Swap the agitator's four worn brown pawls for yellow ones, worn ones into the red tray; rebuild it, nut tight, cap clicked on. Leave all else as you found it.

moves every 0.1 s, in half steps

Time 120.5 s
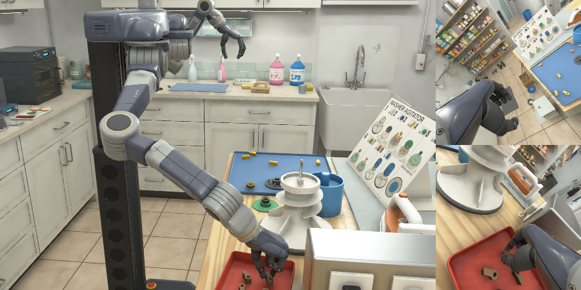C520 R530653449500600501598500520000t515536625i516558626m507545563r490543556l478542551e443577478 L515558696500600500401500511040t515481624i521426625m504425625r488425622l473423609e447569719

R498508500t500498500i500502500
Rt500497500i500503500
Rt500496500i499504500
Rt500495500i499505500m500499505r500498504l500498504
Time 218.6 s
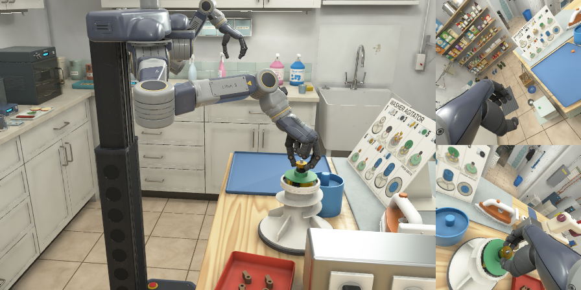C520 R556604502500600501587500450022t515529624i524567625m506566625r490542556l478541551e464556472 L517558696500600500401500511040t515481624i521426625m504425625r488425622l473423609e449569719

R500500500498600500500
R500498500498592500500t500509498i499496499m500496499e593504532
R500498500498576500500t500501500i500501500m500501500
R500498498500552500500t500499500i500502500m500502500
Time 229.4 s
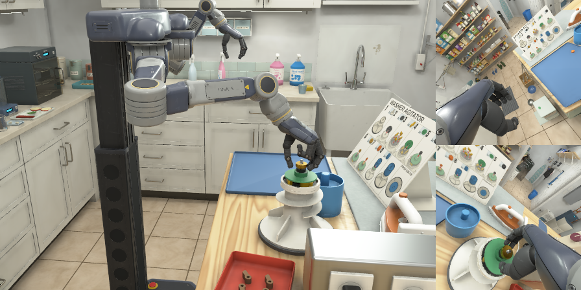C520 R556605502499600500600501491036t514521624i524572625m506572625r490541562l478540557e460555471 L517558696500600500401500510040t515481624i521426625m504425625r488425622l473423609e449569719

R500498498502422498500r500500502
R500496498502422498500r500500502l501500502
R498498498502422498500r500500502
R498498500500418500500
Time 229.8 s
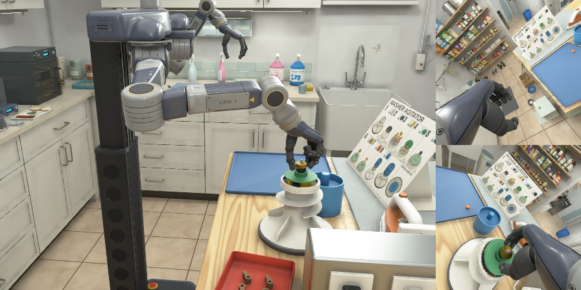C520 R556605502500600500588500548036t514521624i524572625m506572625r490541565l479540559e458558471 L517558696500600500401500511040t515481624i521426625m504425625r488425622l473423609e449569719

R498498500500410500500l500500501e550514510
R500498500500404500500r500499501
R502498500500400500500
R500500500502398500500e595480528
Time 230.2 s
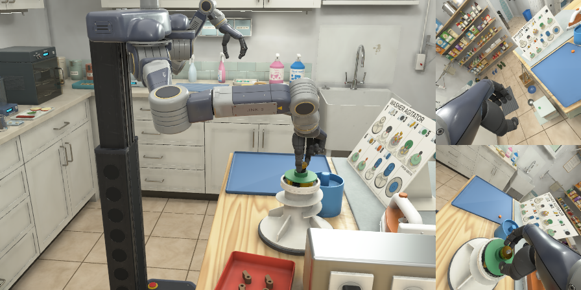C520 R556605502500600500532500595036t514521624i524572625m506572625r490540566l478540559e473560475 L517558696500600500401500511040t515481624i521426625m504425625r488425622l473423609e449569719

R498498500500398500500e604466536
R498498500500402500500t501505500i500495500m500496500
R498498500500418500500e584472545
R498498500498440500500i500495500m500496500
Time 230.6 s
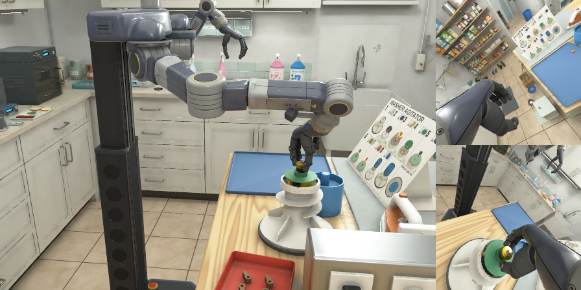C520 R557605502500600501467499594028t515525624i524568625m506569625r490540566l478540559e493553483 L517558696500600500401500511040t515481624i521426625m504425625r488425622l473423609e449569719

R498498500498470500500t500504500i500495500m500496500
R496500498498492500500t500504500i500500499m500496500
Rt500501500i500499500m500501500
Rt500507498i499496499m500498499r500500499l501500499
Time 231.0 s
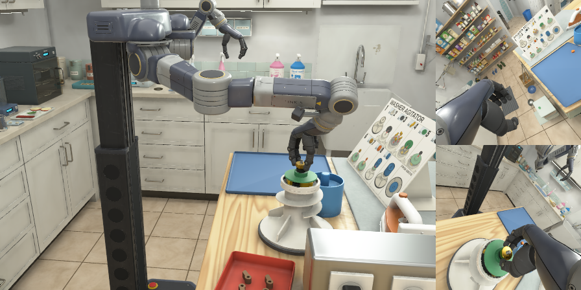C520 R557605502500600500459500591026t515527624i524568625m506568625r490540566l478540559e496552486 L517558697500600500401500511040t515481624i521426625m504425625r488425622l473423609e449569719

R498500498500508500500t501512497i499492499m500495498r500500497l501500497
R498500500500532500500t501510497i499493498
R498500500500558500500t502512497i499492498m500493498r500500497
R496500498500582498500t502515495i499491497m500492497r500500497l501500498e420516455
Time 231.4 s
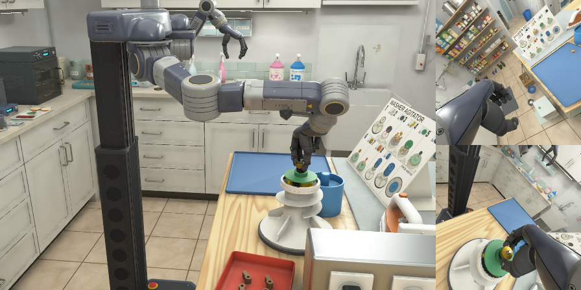C520 R557605502500600500490500599023t515528624i524566625m506566625r490540563l479540556e490554482 L517558697500600500401500511040t515481624i521426625m504425625r488425622l473423609e449569719

R496500498500598498500t502516495l501501498
R496500498500604500500t502518494i498490497m499491496r500500497l500500498
R498500498500604500500t504520493i498489497m499490496r500501497l500500498e405512472
R498500498500600498500t505523492i498488496m499488495l500500498
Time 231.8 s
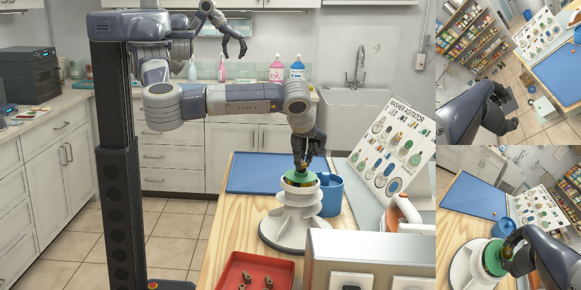C520 R556605502499600500562501578022t514529623i524566625m506566624r490540559l479540554e469558473 L517558696500600500401500510040t515481624i521426625m504425625r488425622l473423609e449569719

R498500498500596498500m500489496r500501497l500501498e429478483
R498500498500588498500l500501498
R498500498500580498500r500501498
R498500498500574500500e490478496
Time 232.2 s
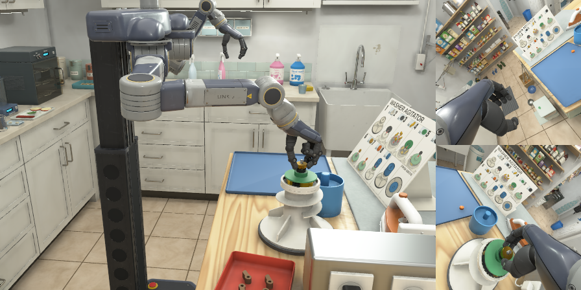C520 R556605503500600500597500526021t512529623i525565625m507567625r490541557l478541552e458552470 L517558697500600500401500511040t515481624i521426625m504425625r488425622l473423609e449569719

R498500498500570500500e504492500
R498500498500568500500t509523492i497489497m499487495r500502499l500501499
R498500496500570500500
R498500496498568500500t513523492
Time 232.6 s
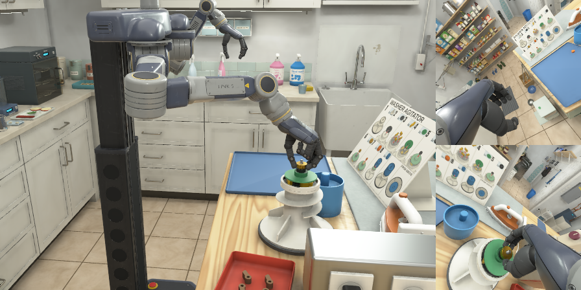C520 R556605502500600500597500475020t509530623i525565625m507566624r490543556l478542551e460551471 L517558697500600500401500511040t515481624i521426625m504425625r488425622l473423609e449569719

R498498498500548500500
R498498502500530500500t515523492i497486496m499490496
R498498506500522500500m499493497
R500498508500520500500
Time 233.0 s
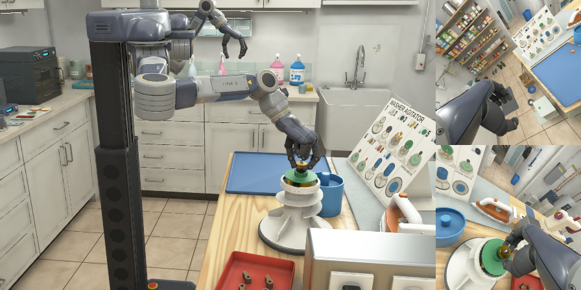C520 R556605501500600499588500453018t511530623i524566625m506561623r490543556l478542551e465551471 L517558696500600500401500511040t515481624i521426625m504425625r488425622l473423609e449569719

R500498508500520500500t514523492i497485495m500496499
R500498506502522500500e522498505
R500498506502530500500
R502498508500532500500t515523491i497484494
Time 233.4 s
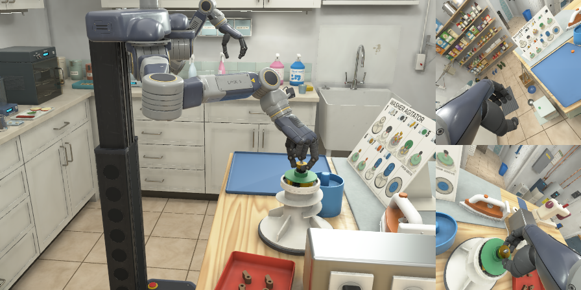C520 R555605501500600499577499437017t511531623i524566625m506560623r490543556l478542551e469552472 L517558696500600500401500511040t515481624i521426625m504425625r488425622l473423609e449569719

R504498510500520500500
hold
R504498510
R504498510502500500500t517522491m500499499
R500498502500500500500
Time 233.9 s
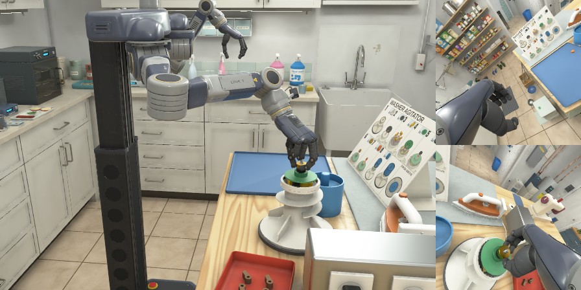C520 R555605501500600499573499432016t511532623i524566625m506559623r490543556l478542551e472552473 L517558696500600500401500511040t515481624i521426625m504425625r488425622l473423609e449569719

hold
R502498506t516521492m500497499
hold
hold
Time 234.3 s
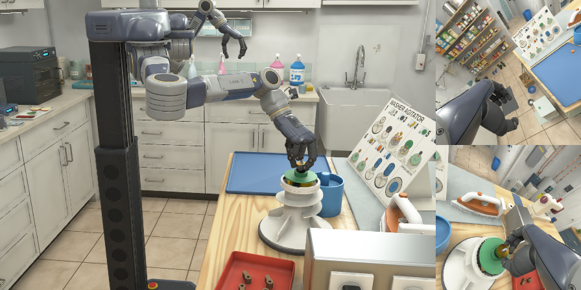C520 R555605500500600498573499432014t515532623i523566625m506557621r490543556l478542551e471552473 L517558696500600500401500511040t515481624i521426625m504425625r488425622l473423609e449569719

R506498512t508512497i499492498m500501500
R511496514t501501500i500499500
R511496516504498500500t500499500i500501500m500503501
Rt502498500i500503500m500504501
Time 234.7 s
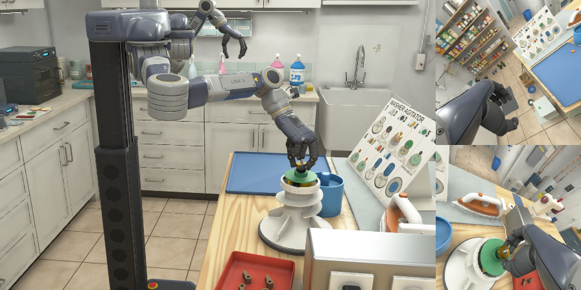C520 R555605501500600499573500432019t511529624i523567625m506559622r490543556l478542551e472552473 L517558696500600500401500511040t515481624i521426625m504425625r488425622l473423609e449569719

Rt503498500i500504500m500505501
Rt504495500i500506500m500508501r500499502l500499501
Rt504494500i500504500m500511502r500498504l500498504
Rt503494500i500501500m501511502l501497504
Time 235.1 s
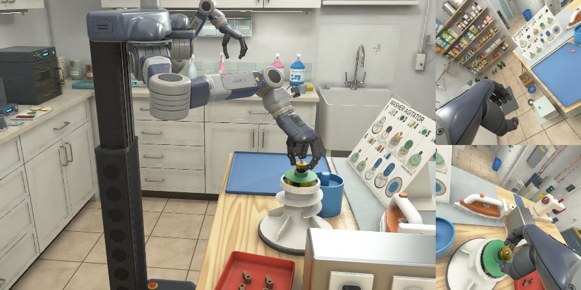C520 R556604502500600500574500432033t515523624i523573625m506569624r490541558l478540553e473552473 L517558697500600500401500510040t515481624i521426625m504425625r488425622l473423609e449569719

Rt501497500m500507502r500499506l501499505
Rm500502501
Rt499501501m500499501r500499504l500500502
Ri501500500r500499503l500500502
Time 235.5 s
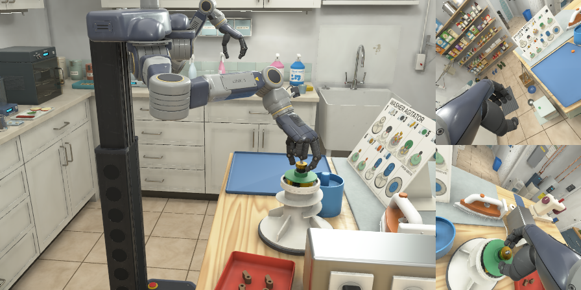C520 R556604502500600500574500432036t515521624i523572625m506573625r490540564l478539557e473552473 L517558696500600500401500511040t515481624i521426625m504425625r488425622l473423609e449569719

Rm500499500r500500502
Rr500500502l500500502
R498488500
R498468500
R500454510t500503499m500499500l501500501
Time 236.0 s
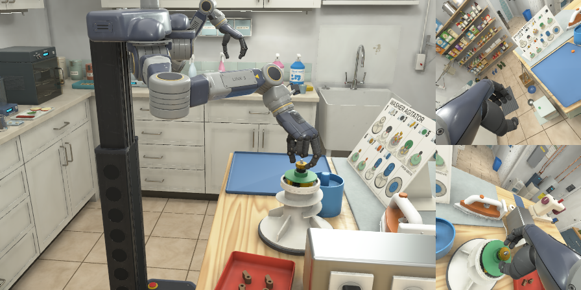C520 R556601502500600500574500432035t515522625i524572625m506572625r490540566l478539559e473551473 L517558696500600500401500511040t515481624i521426625m504425625r488425622l473423609e449569719

R505452526500496500500t501511498i499496500m500495499r500500498l501500499
R514474549500490500500t500504499i499499500m500498500r499500500l501500500e539482512
R523510579500484500500t501511498i499495499m500495499r500500498l500500499e555500522
R528542599500478500500t499495501i500501500m500501500r500500501l500500501e565520531
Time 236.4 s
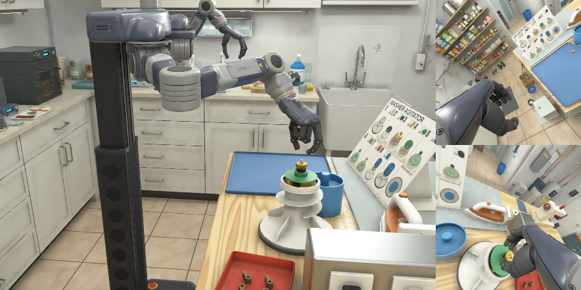C520 R560597513500600500578500438025t516529623i523569625m506569625r490540565l479539559e481548476 L517558696500600500401500510040t515481624i521426625m504425625r488425622l473423609e449569719

R530562609500476500500e570532539
R531570611500476498500m500503501e572534547
R531570611500476498500e570536555
R531572611500476500500e567540561
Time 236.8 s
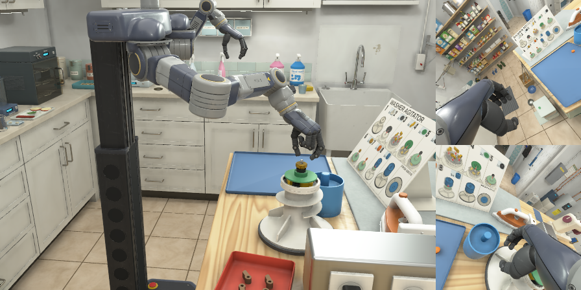C520 R567612538500600499588500453031t515524624i523570625m506570625r490540566l479539560e497555487 L517558697500600500401500511040t515481624i521426625m504425625r488425622l473423609e449569719

R531574611502474500500e561538566
R530580605502474498500e553542570
R528588597500476498500e543546570
R523592583500476498500e533546567
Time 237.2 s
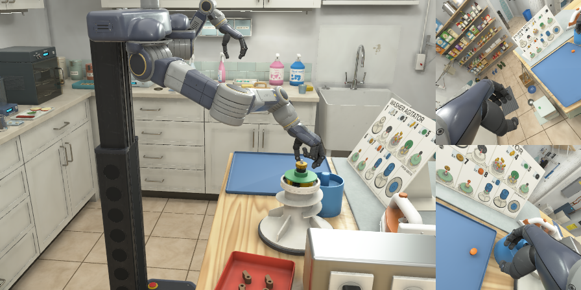C520 R574630562499600499596500471032t515524624i523570625m506571625r490540566l479539560e509565502 L517558697500600500401500510040t515481624i521426625m504425625r488425622l473423609e449569719

R517592565502480498500e520542557
R510580544502486498500
R505556518
R500534502
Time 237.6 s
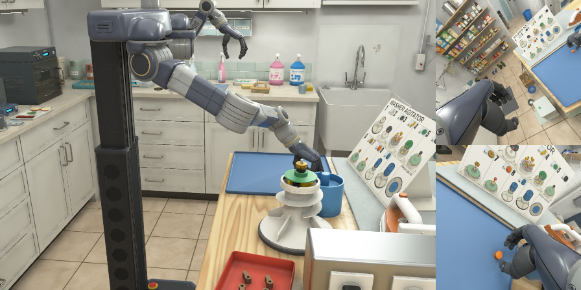C520 R577647572500600499598500482032t515524624i523570625m506571625r490540566l479539560e512573512 L517558697500600500401500511040t515481624i521426625m504425625r488425622l473423609e449569719

hold
R498502496500500500500
hold
R500498498
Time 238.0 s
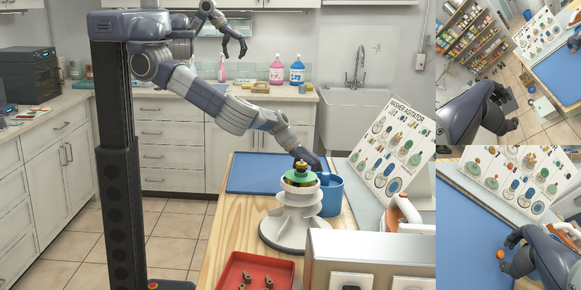C520 R577649572500600500598500482032t515524624i523570625m506571625r490540566l479539560e511574512 L517558697500600500401500511040t515481624i521426625m504425625r488425622l473423609e449569719

hold
hold
hold
hold
R496510500
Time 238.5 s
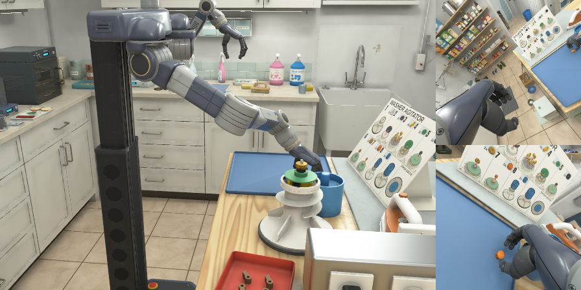C520 R577649572500600500598500482032t515524624i523570625m506571625r490540566l479539560e511574513 L517558697500600500401500511040t515481624i521426625m504425625r488425622l473423609e449569719

R496520502t500505500i500497500m500495500
R498524502t500512500i500489500m500488500
R500520500m500488500
R498512498t500505500i500493500m500494500
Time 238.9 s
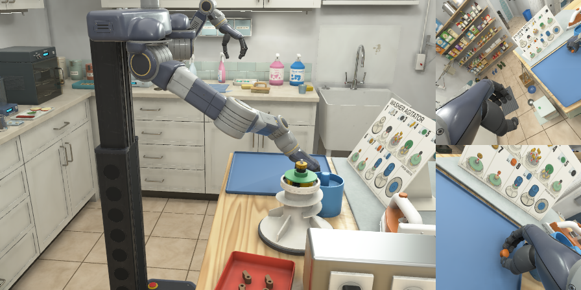C520 R577654573500600500598500482014t514532625i524562625m506561626r490540566l479539560e511576514 L517558697500600500401500511040t515481624i521426625m504425625r488425622l473423609e449569719

Rt501500500i501500500
Rt501508497i500498499m500496498r500500499l500500499
Rt502516495i499494498m500493497r500500497l500500497
Rt502520493i498490497m500490496
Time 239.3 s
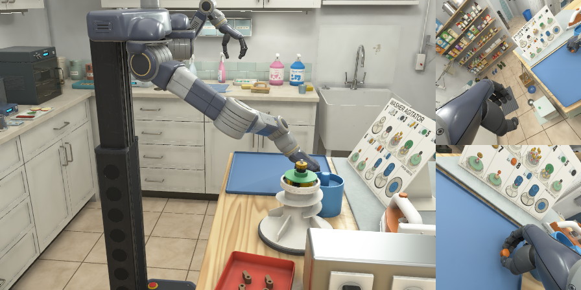C520 R577654573500600500598500482012t515534624i524562625m506560625r490540564l479539558e511577514 L517558697500600500401500511040t515481624i521426625m504425625r488425622l473423609e449569719

Rm499490496r500500497
R498496498r500500497l501501498
R498478498r500500497l501501498e506484494
R498454494r500500497l501501498e505472484
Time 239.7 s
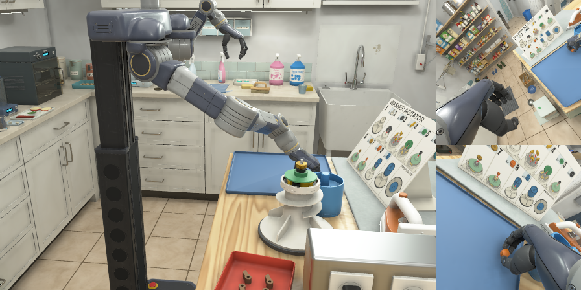C520 R577651573500600500598500482011t515534624i524561625m505560625r490540561l479540555e511575514 L517558697500600500401500511040t515481624i521426625m504425625r488425622l473423609e449569719

R491424478500496500500r500500497l500500498e498458460
R484400459502490500500e485448437
R477394433500486500500r500501497l500500498e466440415
R472400413500482500500e450436408
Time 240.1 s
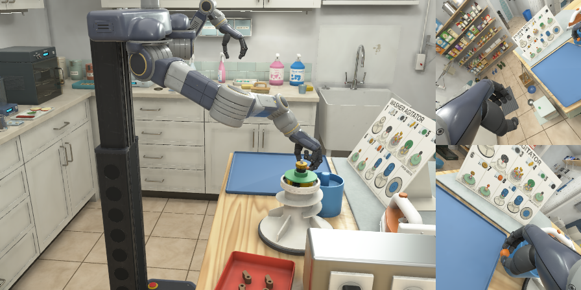C520 R574630562501600500599499490011t515534624i524561625m505560625r491540558l479540553e508565501 L517558697500600500401500511040t515481624i521426625m504425625r488425622l473423609e449569719

R470410401500482502500e432436405
R468416395500482502500t501518494i498490497r499501499l500501499e418438411
R465422391500480502500e409438422
R465426389500480502500e401438432
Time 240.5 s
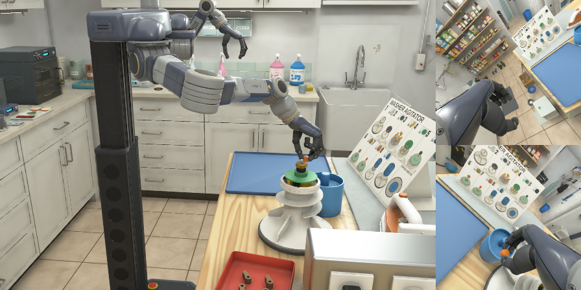C520 R567612539500600500600500505011t515534624i524561625m505560625r490541557l478541552e491551481 L517558697500600500401500511040t515481624i521426625m504425625r488425622l473423609e449569719

R463428389500482500500r500502499l500501499e398442444
R465428389502482500500
R466430391502480502500
R468438397500480500500
